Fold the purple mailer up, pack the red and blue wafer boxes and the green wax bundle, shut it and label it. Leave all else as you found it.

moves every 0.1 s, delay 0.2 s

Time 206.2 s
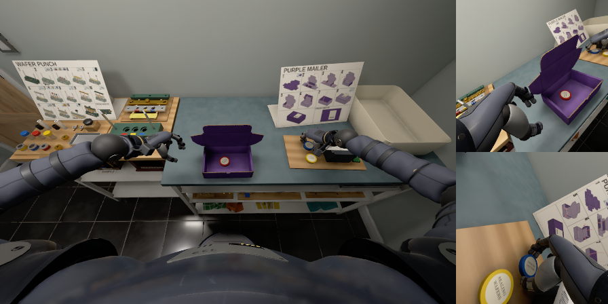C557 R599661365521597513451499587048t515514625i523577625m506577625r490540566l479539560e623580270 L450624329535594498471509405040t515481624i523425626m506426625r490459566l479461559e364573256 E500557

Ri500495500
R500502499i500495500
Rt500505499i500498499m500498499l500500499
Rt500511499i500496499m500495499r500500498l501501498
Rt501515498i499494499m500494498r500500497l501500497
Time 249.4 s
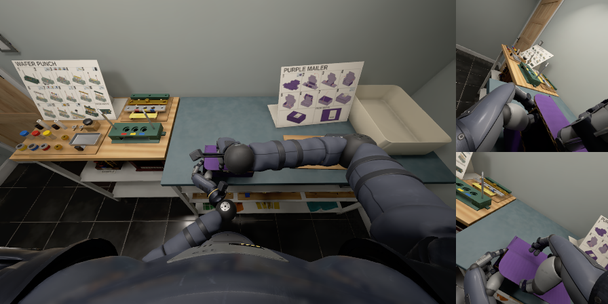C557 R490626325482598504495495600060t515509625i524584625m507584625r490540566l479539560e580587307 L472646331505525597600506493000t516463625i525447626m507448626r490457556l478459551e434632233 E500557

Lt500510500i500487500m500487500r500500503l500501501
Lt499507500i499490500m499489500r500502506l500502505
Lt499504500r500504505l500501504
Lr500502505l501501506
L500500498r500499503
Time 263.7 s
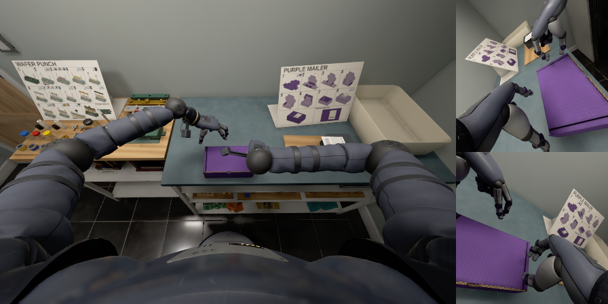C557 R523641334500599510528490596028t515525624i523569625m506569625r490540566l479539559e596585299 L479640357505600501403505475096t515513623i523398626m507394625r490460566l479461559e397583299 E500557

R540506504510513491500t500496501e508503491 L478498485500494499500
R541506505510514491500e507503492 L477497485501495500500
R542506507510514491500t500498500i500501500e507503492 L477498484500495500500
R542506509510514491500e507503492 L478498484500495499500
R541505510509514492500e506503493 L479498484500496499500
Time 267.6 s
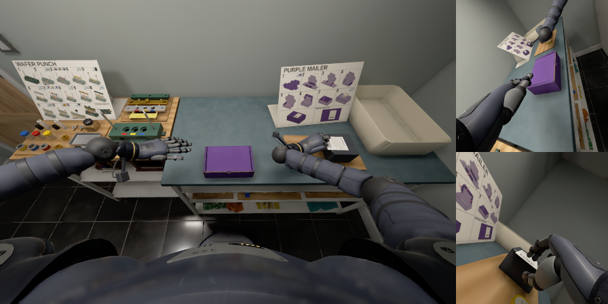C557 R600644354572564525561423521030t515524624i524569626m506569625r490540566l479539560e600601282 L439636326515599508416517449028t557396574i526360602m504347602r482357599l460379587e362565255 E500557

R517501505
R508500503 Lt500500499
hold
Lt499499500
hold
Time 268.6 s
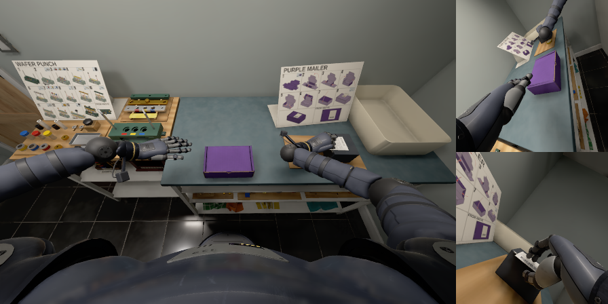C557 R609645357572564525561423521022t515528625i524565626m506566626r490540566l479539560e603600281 L439636326515599508416517449027t556396574i526360602m504347602r482355597l460378585e361565255 E500557

Rt500504500i500494500m500494500 Lt499500500
Rt500505500i500494500m500494500 Lt498499500
Rt500505500i500494500m500494500 Lt498499500
Rt500505500i500494500m500494500 Lt500499500
Rt500507499i499499499m500499499 Lt499500500
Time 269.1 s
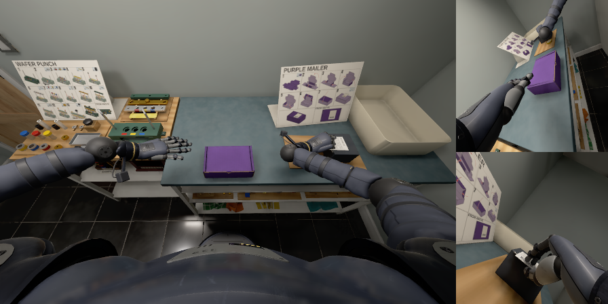C557 R609645357572564525561423521007t515534625i524556626m506557626r490540566l479539560e603600281 L439636326515599508416517449028t557397574i526360602m504347602r482355597l460378585e362565255 E500557

Rt500506498i499496498m500496498r500500499 Lt501501500
Rt500509496i498494497m499495496r500500497l500500498 Lt499500500
R501500500m499495498
R500497500500500500500t501510497i499497498m500497498r500500497l501500497
R500493500i499497498m500498499r500500497
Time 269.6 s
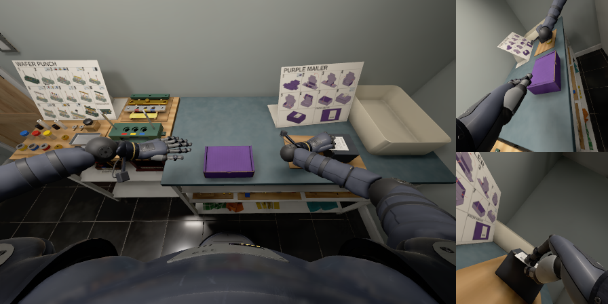C557 R609645357573564525561423521003t515535625i524552626m506554625r490540565l479539559e603600281 L439636326515599508416517449028t556396574i526360602m504347602r482355597l460378585e362565255 E500557

R502488500t501511497i499497498m500499500r500500497l501501498
R504483500t501509498i499496498m500498500r500500497l500500498 Li501497496
R506478499 Lt501500500
R508473499t502506498i500500499m500497498r500500497l500500498
R509470500
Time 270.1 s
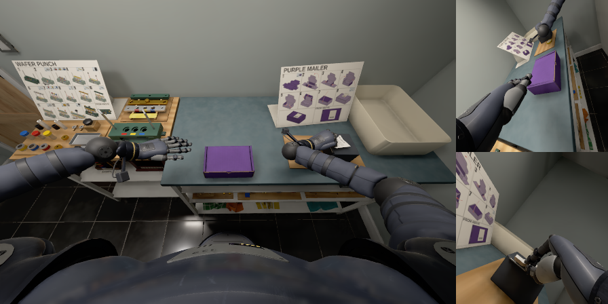C557 R610640357573564525561423521000t514539624i523549625m506553625r490540561l479540555e605597280 L439636326515599508416517449027t555396574i526360602m504347602r482355597l460378585e362565255 E500557

R509467500m499496498r500501498l501501498e514482499
R507463500
R504469500
R501485500i501501499r499501499l500501499
R500497500
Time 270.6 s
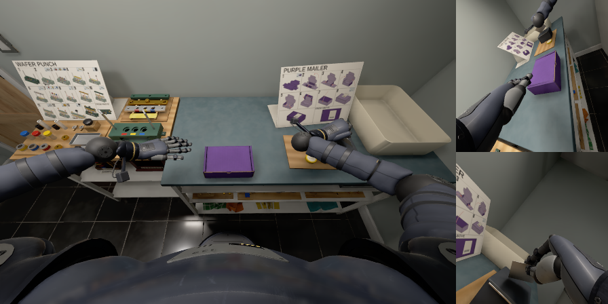C557 R614621356572564525561423521000t514539624i523549625m506552624r490540558l479540552e614588279 L439636326515599508416517449028t556396574i527360601m504347602r482355597l460378585e361565255 E500557

hold
Rr500501499l500501499
hold
R497501499500499500500
R485503498501493501500m500497498r500502499 L503502502500502500500
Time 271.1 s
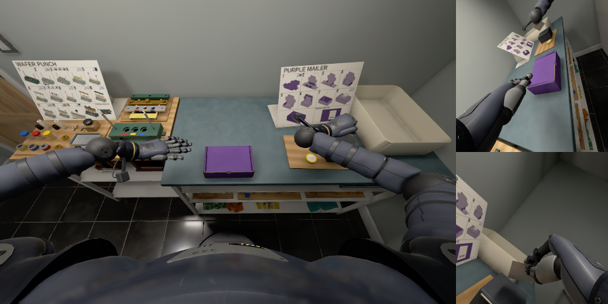C557 R614619356573564525561423521000t515539624i523549625m506552624r490541557l478542552e614588279 L439636326515599508416517449028t556396574i527360601m504347602r482355597l460378585e362565255 E500557

R471504497502485501500 L506503504500503500500
R463504495503482501500 L507504505500504500500
R461505494503482502500e503501495 L507504506500504500500
R459505493503481502500e502501496 L507504506500504500500
R458504493503481501500e501503496 L507504506500504500500
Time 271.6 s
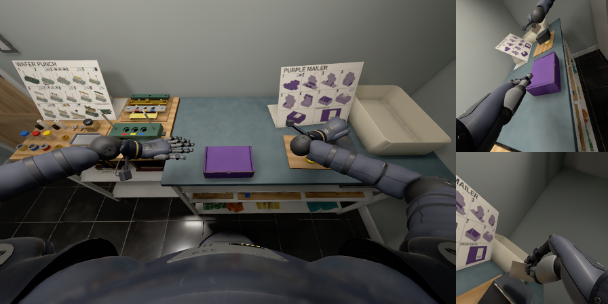C557 R604621356566564539557423529000t515539624i523549625m506552624r490543556l478542551e615589276 L441637327515599508414517452028t556396574i527360601m504347602r482355597l460378585e363567258 E500557

R456505491503481501500e498505497 L507504505500505500500
R455505491503481502500e496506499 L507504506501504500500
R454504490503482502500i500502500m500496498e496506500 L507505506501504500500
R453503489503482502500e495507501 L507505505500504500500
R452503489503481502500e494507502 L508504505500504499500
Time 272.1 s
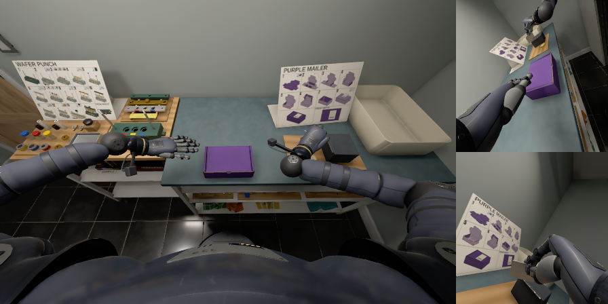C557 R579623352546563562546423544000t515539624i523549625m506552624r490543556l478542551e614591275 L445639330516599507410517459028t556396574i527360601m504347602r482355597l460378585e365572263 E500557

R452503489503481501500 L507504506500504500500
R452502489502481501500 L507504506500504500500
R451503489502481502500 L507504506500504500500
R452503490502481502500e490507506 L507505505500504500500
R452503490502481502500e490505508 L507504505500504500500
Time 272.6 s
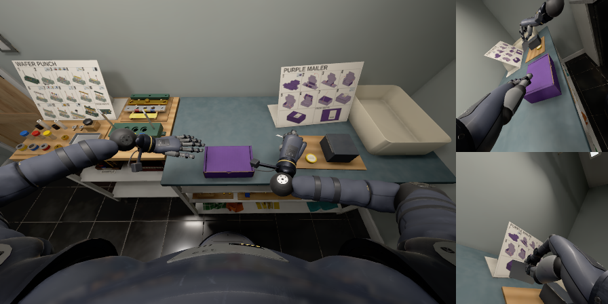C557 R550624346517560578530421554000t515539624i523550625m506551624r490543556l478542551e609596276 L449642334516598506407517467028t556396574i527360601m504347602r482355597l460378585e369576269 E500557

R453502490503481502500e489505508 L507504505500505500500
R453503490503481502500e488506508 L507504506500505500500
R453503490502481502500e488505509 L507504506500504500500
R454503490502481502500e487504510 L507504506501504500500
R454504490503481502500e486504510 L507505505501504500500
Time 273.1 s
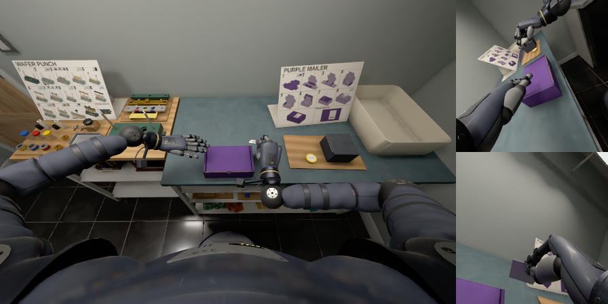C557 R525626341490557582514420558000t515539624i523550625m506551624r490543556l478542551e605599280 L452644336517599504405517475028t556396574i527360601m504347602r482355597l460378585e372579273 E500557

R457504490503483501500e486504510 L507504505500504500500
R474502494502489500500t501505498i500501499 L504502503
R491500498 L502501501
hold
hold
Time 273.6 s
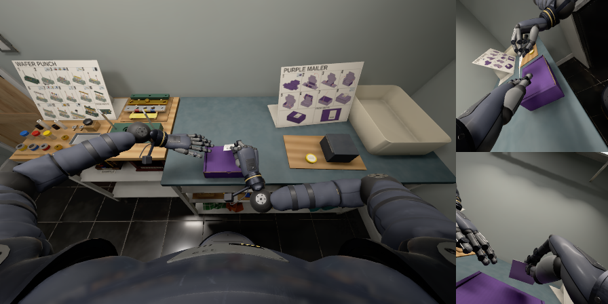C557 R502627336465553577498417556000t515539624i523550625m506551624r490543556l478542551e598601285 L456646339517598503403517481028t556396574i527360601m504347602r482355597l460378585e376582277 E500557

R501500500
hold
hold
R501500501
hold
hold
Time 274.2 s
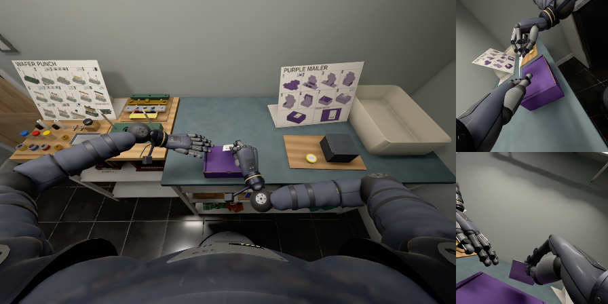C557 R502627336464553577498417556000t515538623i523549625m506551624r490543556l478542551e598601285 L456646339517598503403517481028t556396574i527360601m504347602r482355597l460378585e376582277 E500557

hold
R503511497504502505500
R505521493508504510500
R504522490506503508500
R501517490
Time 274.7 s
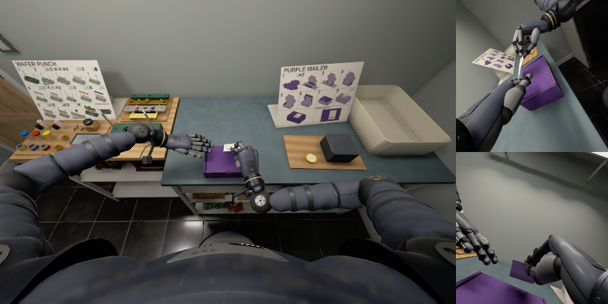C557 R503632335463546581506414551000t515538623i523549625m506551624r490543556l478542551e596605282 L456646339517598503403517481028t556396574i527360601m504347602r482355597l460378585e376582277 E500557

R500515490
R500514491e496505497
R500515492e496504498
R500514494
R500513495
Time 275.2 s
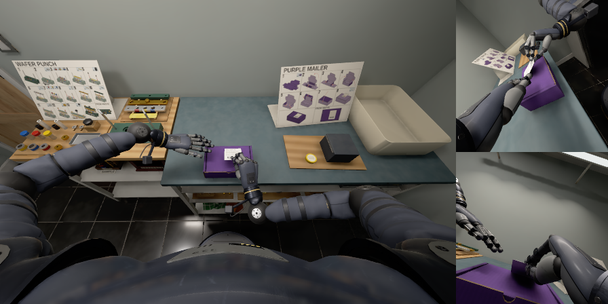C557 R504639331463543582509414550000t515538623i523549625m506551624r490543556l478542551e594609279 L456646339517598503403517481028t556396574i527360601m504347602r482355597l460378585e376582277 E500557

R500510496
R500505497
hold
hold
R501500501 L519503497500496500500
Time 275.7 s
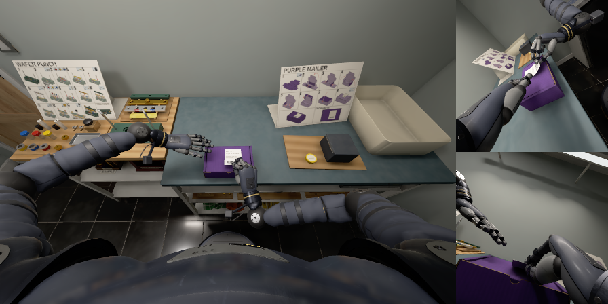C557 R504644329463543582509414550000t515538623i523549625m506551624r490543556l478542551e592611277 L456646339517598503403517481028t556396574i527360601m504347602r482355597l460378585e376582277 E500557

R501500502 L538505494500492500500
L548505493500490500500
L546506494500490500500
R501500501 L535510495500492499500
L521515496500495499500
